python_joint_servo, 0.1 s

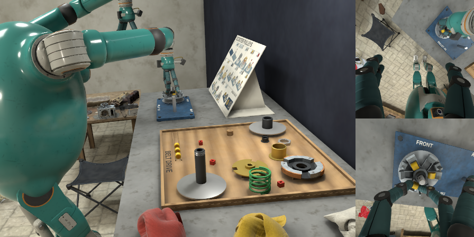R joints 100 16 -74 44 -91 91 -19, 574 8 71, -5 -2 -100, -40 -92 4, 52, tips 0 -12 145, 12 102 130, -12 13 146. L joints 107 55 -60 87 -77 109 -30, 488 148 284, 0 0 -100, 0 -100 0, 126, tips 0 75 145, 12 -74 147, -12 -74 147. Torso joints 467. Base. Camera -317 -1100 441, 60 72 -34, 75 -66 -7
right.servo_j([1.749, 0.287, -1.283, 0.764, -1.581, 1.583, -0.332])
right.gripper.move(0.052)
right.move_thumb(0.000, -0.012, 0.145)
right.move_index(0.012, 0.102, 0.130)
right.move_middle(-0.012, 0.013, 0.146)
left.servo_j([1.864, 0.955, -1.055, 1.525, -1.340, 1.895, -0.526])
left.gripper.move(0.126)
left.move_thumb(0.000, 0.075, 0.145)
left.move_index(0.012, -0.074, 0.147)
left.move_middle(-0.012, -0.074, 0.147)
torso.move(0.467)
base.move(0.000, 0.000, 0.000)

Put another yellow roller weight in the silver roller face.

right.servo_j([1.745, 0.270, -1.290, 0.738, -1.583, 1.583, -0.351])
right.gripper.move(0.037)
right.move_thumb(0.000, -0.009, 0.144)
right.move_index(0.012, 0.104, 0.128)
right.move_middle(-0.012, 0.010, 0.144)
left.servo_j([1.865, 0.954, -1.055, 1.525, -1.340, 1.895, -0.525])
